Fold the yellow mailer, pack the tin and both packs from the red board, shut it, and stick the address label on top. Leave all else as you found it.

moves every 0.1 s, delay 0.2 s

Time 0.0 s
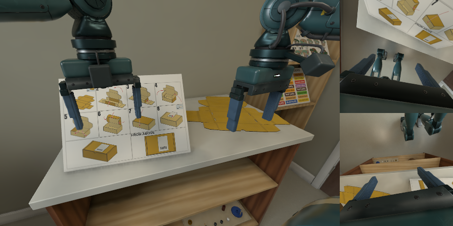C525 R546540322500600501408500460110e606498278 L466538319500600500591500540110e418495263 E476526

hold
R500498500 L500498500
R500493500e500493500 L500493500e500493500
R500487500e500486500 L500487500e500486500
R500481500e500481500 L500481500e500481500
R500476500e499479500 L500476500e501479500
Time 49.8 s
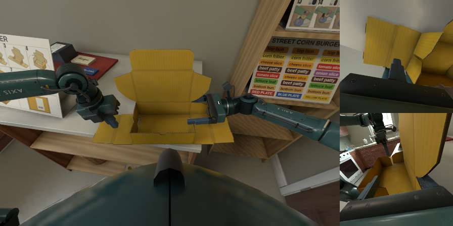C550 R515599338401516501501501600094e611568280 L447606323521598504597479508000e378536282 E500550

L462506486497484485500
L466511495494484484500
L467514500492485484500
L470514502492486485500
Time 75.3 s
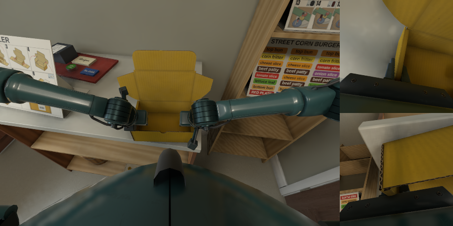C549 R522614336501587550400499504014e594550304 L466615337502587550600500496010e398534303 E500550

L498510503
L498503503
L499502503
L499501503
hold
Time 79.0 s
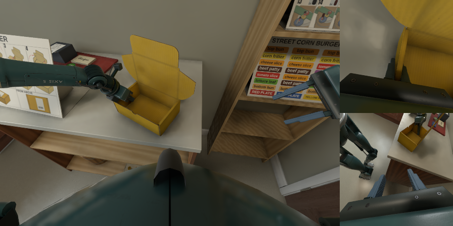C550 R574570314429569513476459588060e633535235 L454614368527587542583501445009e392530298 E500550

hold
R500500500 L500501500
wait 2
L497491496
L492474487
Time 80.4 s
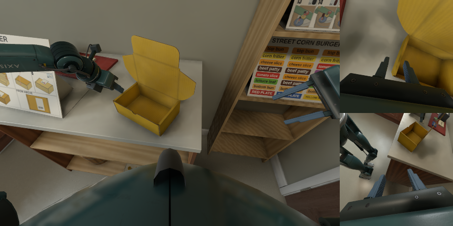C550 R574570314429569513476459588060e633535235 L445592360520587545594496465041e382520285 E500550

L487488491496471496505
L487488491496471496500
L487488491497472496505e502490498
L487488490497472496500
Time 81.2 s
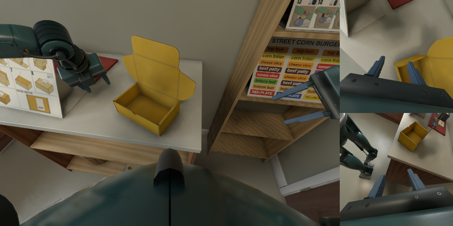C550 R574570314429569513476459588060e633535235 L433581352492591541586486550063e381514282 E500550

L488488489496472496505
L488488489497471496500e502492498
L488488489497471496506e502492498
L488488489496472496500e501494498
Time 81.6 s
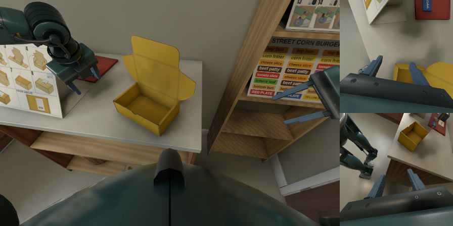C550 R574570314429569513476459588060e633535235 L427576347482594530555485582074e382512281 E500550

L489488489496472496505e501495498
L489488489496472496500
L489488488496472496506
L489487489497472496500
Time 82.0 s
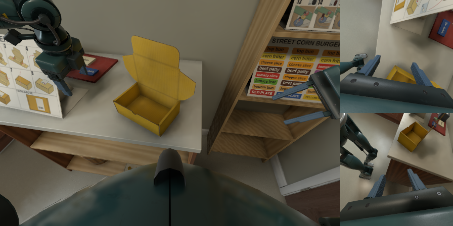C550 R574570314429569513476459588060e633535235 L422570342477596516514487598085e382509280 E500550

L490488489497472497505
L491488489496472496500
L491487489496472496506e498496494
L490487489496471496500e497496493
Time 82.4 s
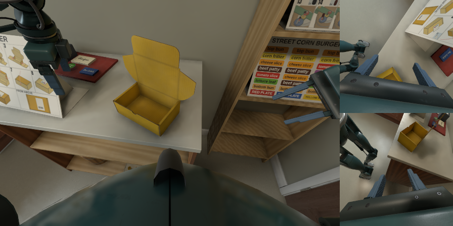C550 R574570314429569513476459588060e633535235 L418565338479598503476492597095e381508278 E500550

L493491492497478497500e497498495
L497496496499490499500
hold
hold
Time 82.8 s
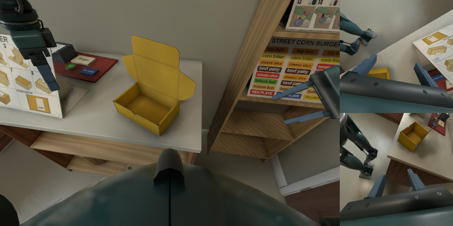C550 R574570314429569513476459588060e633535235 L414560333487599489436500577102e380507276 E500550

hold
R500498500 L500498501
R500492500e500494501 L500492500e501492500
R500484500e500486501 L500484500e500484500
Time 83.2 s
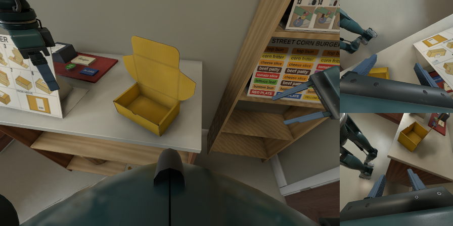C550 R574570314429569513476459588060e633535235 L414560333487599489434500575102e380507275 E500550

R500477500e500480501 L500478500e500479500
R500474500e500478501 L499475500e500478500
R500476500e500479501 L500476500e501478500
R500480500e500480501 L500479500e500480500
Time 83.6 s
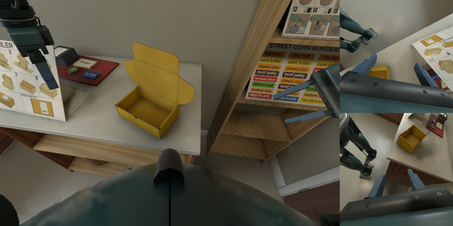C550 R574569314429569513476459588060e633536235 L414558333487598489435500576102e380508275 E500550

R500482500e500480500 L500481500e500481500
R500480500e500480500 L500481500e500480500
R500484500e500480500 L500484500e500481501
R500492500e500485500 L500492500e499487501
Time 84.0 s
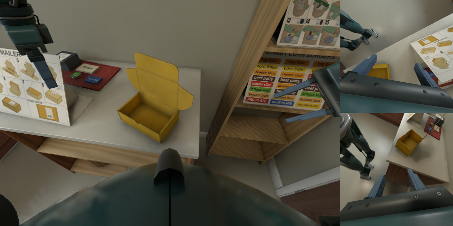C550 R574568314429569513476459588060e633536235 L414558333487598489435500576102e380508275 E500550

hold
hold
hold
hold
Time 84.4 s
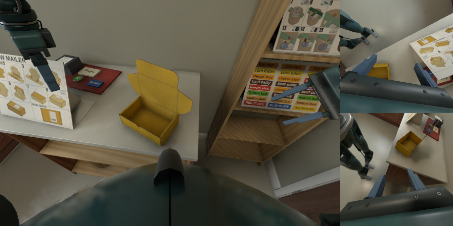C550 R574571314429569513476459588060e633535235 L414560333487598489435500576102e380507276 E500550

hold
L500499500 B500501499
B499503497
B498505495
B497507492
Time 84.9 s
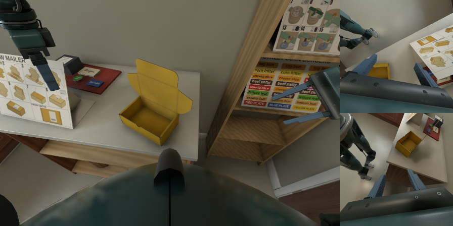C550 R574571314429569513476459588060e633535235 L414560333487598489435500576102e380507275 E500550

B497510490
B496512487
B495514485
B495516483
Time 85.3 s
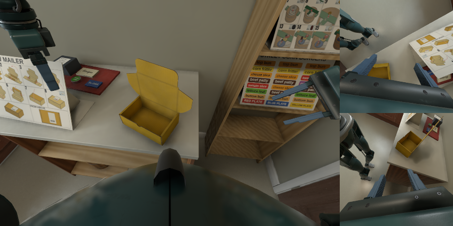C550 R574571314429569513476459588060e634535236 L414560333487598489435499576102e380507275 E500550

B494519480
B493521478
B492522476
B492524474
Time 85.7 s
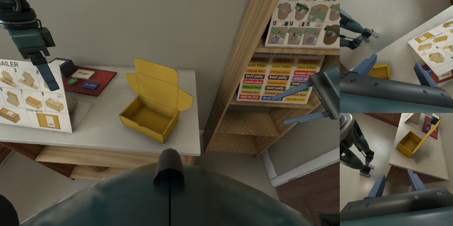C550 R574571314429569513476459588060e634535236 L414560333487598489435500576102e380507275 E500550

B491526472
B491528470
B491530468
B490532467
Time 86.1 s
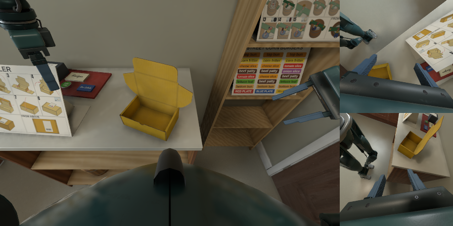C550 R574571314429569513476459588060e634535237 L414560333487598489435500576102e381507275 E500550

B489533465
B489534464
B489535463
B488536461
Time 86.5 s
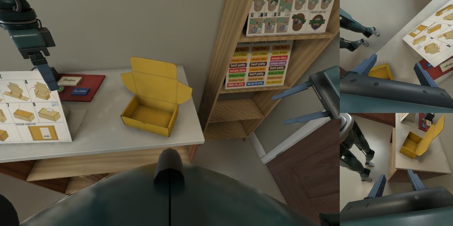C550 R574571314429569513476459588060e635535237 L414560333487598489435500576102e381507275 E500550

B488537460
B488539460
B488539459
B488539458
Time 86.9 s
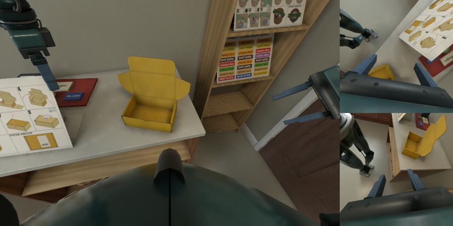C550 R574571314429569513476459588060e635535238 L414560333487598489435500576102e381507275 E500550

B487540457
B487541457
B487541457
B487540458
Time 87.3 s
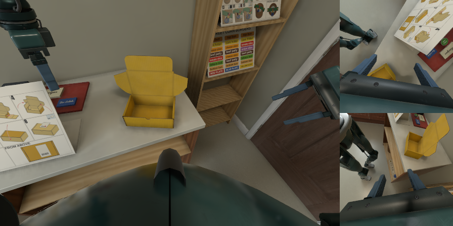C550 R574571314429569513476459588060e635535238 L414560333486598489435500576102e381507274 E500550

B487540458
B488540458
B488540458
B488539458
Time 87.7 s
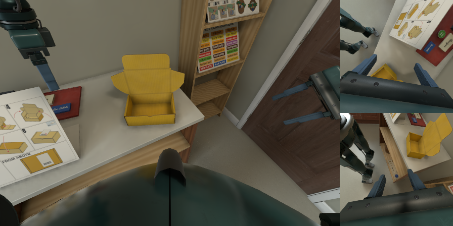C550 R574571314429569513476459588060e635535238 L414560333487598489435500576102e381507274 E500550

B488538459
B488537460
B488536461
B489536462
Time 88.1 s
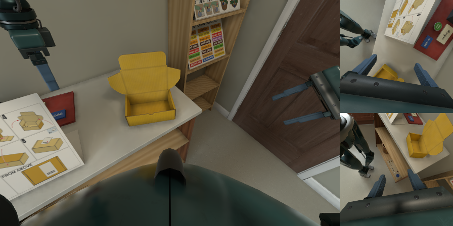C550 R574571314429569513476459588060e635535237 L414560333487598489435500576102e381507275 E500550

B489535464
B489533465
B490531466
B490530468
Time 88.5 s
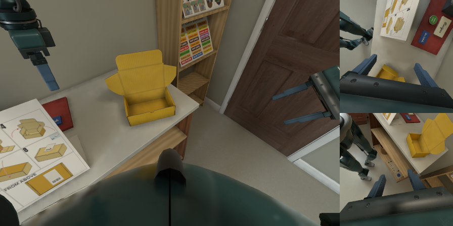C550 R574570314429569513476459588060e635535237 L414560333487598489435500576102e381507275 E500550

B491528470
B491527472
B492525474
B492523476
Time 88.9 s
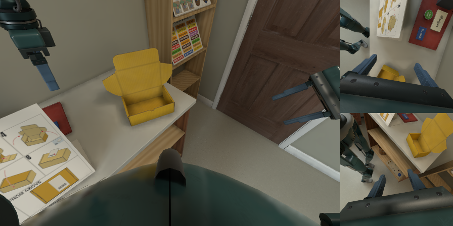C550 R574570314429569513476459588060e635535237 L414560333487598489435500576102e381507275 E500550

B493521477
B494519479
B494516482
B495514485
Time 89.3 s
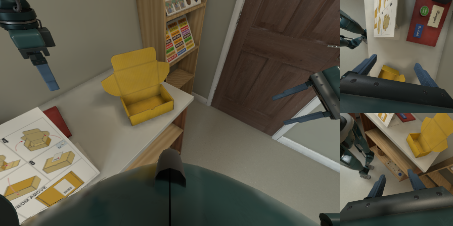C550 R574570314429569513476459588060e634535236 L414560333487598489435500576102e380507275 E500550

B496512487
B497510489
B497508492
B498506495
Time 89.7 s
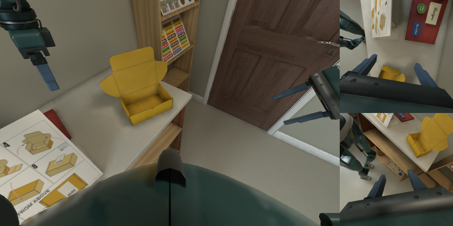C550 R574570314429569513476459588060e634535235 L414560333487598489435500576102e380507275 E500550

B499503497
hold
hold
hold
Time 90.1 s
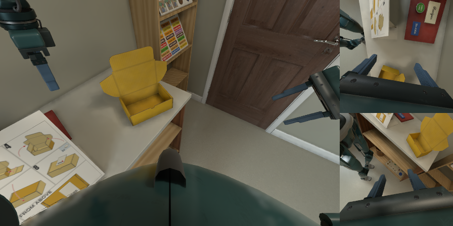C550 R574570314429569513476459588060e633535235 L414560333487599489435500576102e380507276 E500550

hold
L478508503500499500500
L456515507
L447518508500498500500
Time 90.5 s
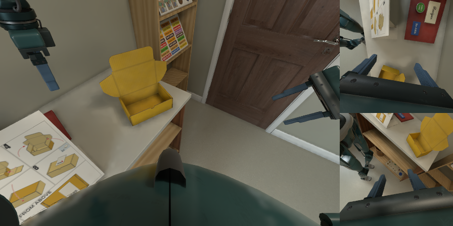C550 R574571314429569513476459588060e633535235 L413560333487599489435499576102e380507276 E500550

L448517508500498500500
L450518507500498500500e492511491
L450520505e494509493
L450523502500499500500
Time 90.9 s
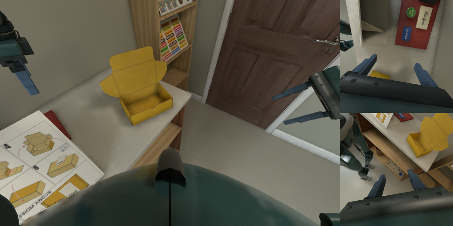C550 R574571314429569513476459588060e633535235 L390568336487599488432500574102e375514271 E500550

L452526498500498500500
L455529494e492518491
L457532490501499501500e491520488
L458533488501499501500e492519489
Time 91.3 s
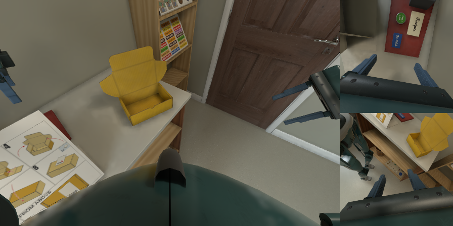C550 R574570314429569513476459588060e633535235 L369578336488599487431501572102e372519268 E500550

L459534487e494517491
L460535486500499500500
L461534486500498500500
L461534486
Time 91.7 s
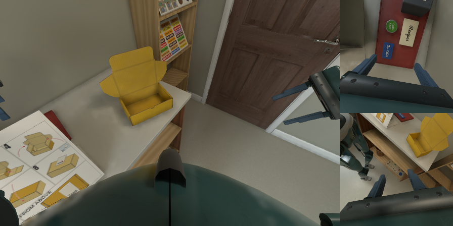C550 R574571314429569513476459588060e633535235 L350593331488599488430500571102e369527264 E500550

L461535485
L460534486501499501500
L463531487501498501500
L477519492
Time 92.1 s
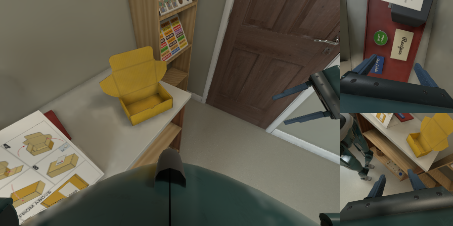C550 R574570314429569513476459588060e633535235 L333609324489599487429501570102e368533265 E500550

hold
L500500501
hold
L500503500
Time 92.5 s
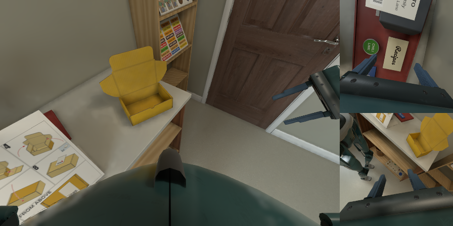C550 R574570314429569513476459588060e633535235 L325615321488599488428500569102e370537268 E500550

L500517500
L500533499
L500540498499501500500
L499537499
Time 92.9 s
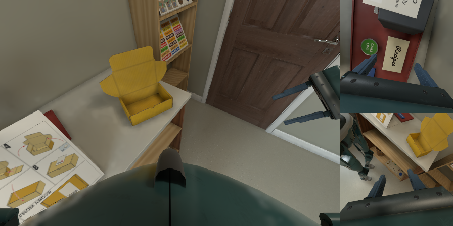C550 R574570314429569513476459588060e633535235 L325620321488599488428500569102e370538269 E500550

L499528500
L500519500
L500509500
hold
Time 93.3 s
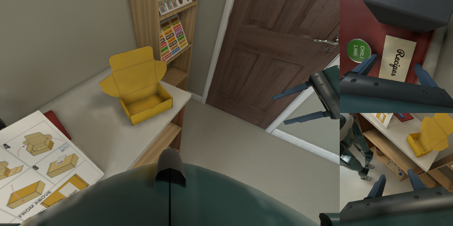C550 R574570314429569513476459588060e633535235 L325635321488598487428500570102e374547275 E500550

hold
L500502500500500500460
L500502500500500500460
L500501500500500501460
L499502500500500501460
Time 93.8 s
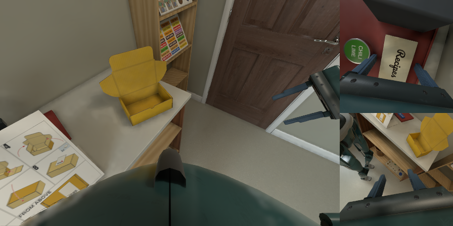C550 R574570314429569513476459588060e633535235 L325636321489599487428501570102e375549276 E500550

L498502501501500500460
L498502501501500500460
L499502500500500501490
L499502500500500500490
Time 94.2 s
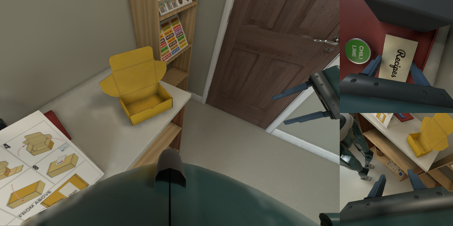C550 R574570314429569513476459588060e633535235 L325636321489599487428501570075e375549276 E500550

L499502500501500500490
hold
L500500500
L500492500
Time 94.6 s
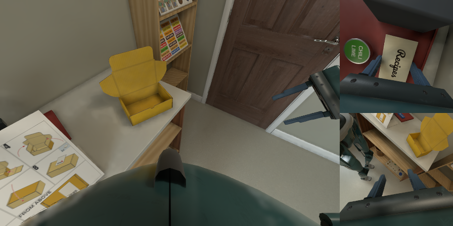C550 R574570314429569513476459588060e633535235 L325636321488598487428501569075e375549276 E500550

L500480500
L500464499500500500500
L503453500
L513454503
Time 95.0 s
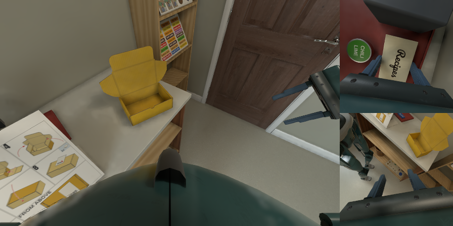C550 R574570314429569513476459588060e633535235 L325633321488599488428500570075e373545273 E500550

L525461507499501500500
L537475511
L545488513500501499500
L549495515500502499500
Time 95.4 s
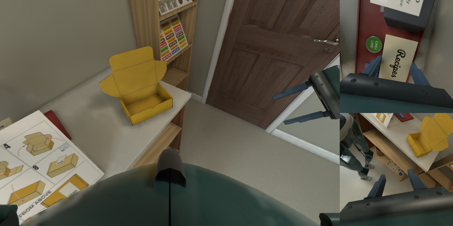C550 R574570314429569513476459588060e633535235 L330613322488598488429500570075e368535264 E500550

L550497516
L550498517500502500500
L549498518
L548499520500502499500
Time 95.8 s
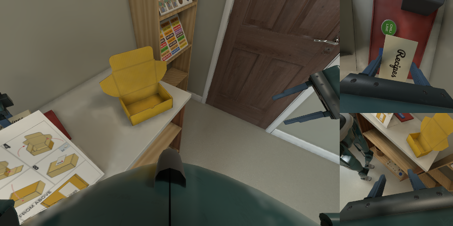C550 R574570314429569513476459588060e633535235 L351609329487599488430500572075e368534264 E500550

L547500522500503499500e512493526
L547501522500504500500e514494528
L547500521500504500500
L548501516500504500500
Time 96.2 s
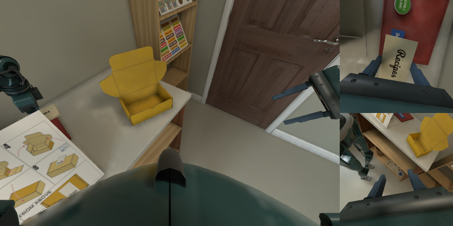C550 R574570314429569513476459588060e633535235 L372609337487599489433500574075e372532272 E500550

L550501511500504500500
L551501503500504500500
L551501498500504499500
L551502495500504499500e513497516
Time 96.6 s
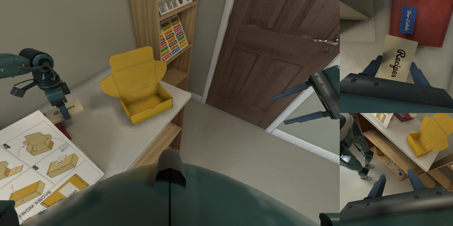C550 R574570314429569513476459588060e633535235 L393610344486598489438500578075e378531283 E500550

L551502495500504500500e516495518
L551501499500504500500
L551502506499503499500
L548503516499502499500
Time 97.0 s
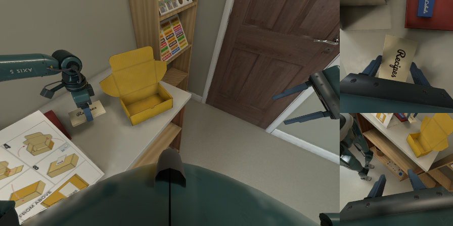C550 R574570314429569513476459588060e633535235 L413610343486599490442500581075e384530290 E500550

L544503525500502500500
L542503530
L541502532501501500500
L540502533
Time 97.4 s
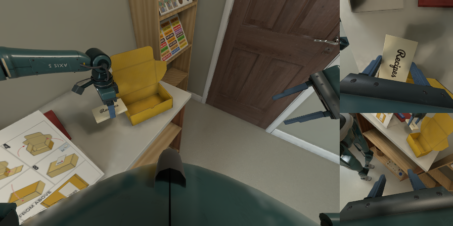C550 R574570314429569513476459588060e633535235 L437612349485598490446501584075e398531302 E500550

L539502534501501500500
L539503534
L536503532501501500500
L522501520
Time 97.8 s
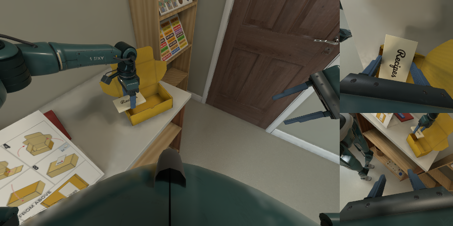C550 R574570314429569513476459588060e633535235 L455613363485598490447500584075e419536312 E500550

L507500507
hold
hold
hold
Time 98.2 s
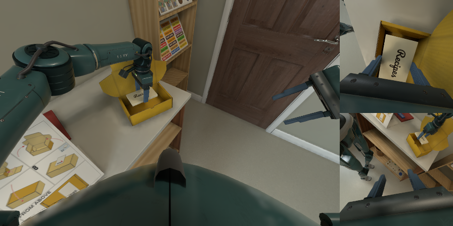C550 R574570314429569513476459588060e633535235 L465614372485598491447500585075e435540315 E500550

hold
L499520501
L499540501
L500548500
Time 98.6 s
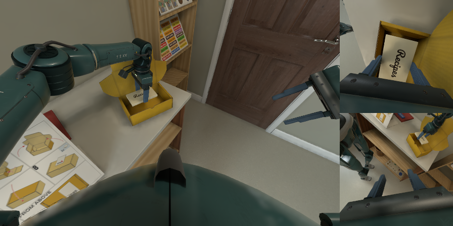C550 R574570314429569513476459588060e633535235 L465614372485598491447500585075e435540315 E500550

L500544501
L500532501
L500520500500500500513
L500509500
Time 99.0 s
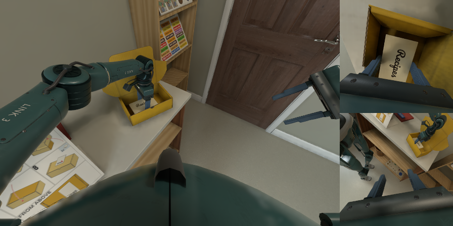C550 R574570314429569513476459588060e633535235 L465632372485598491447500585075e443552313 E500550

hold
hold
hold
hold
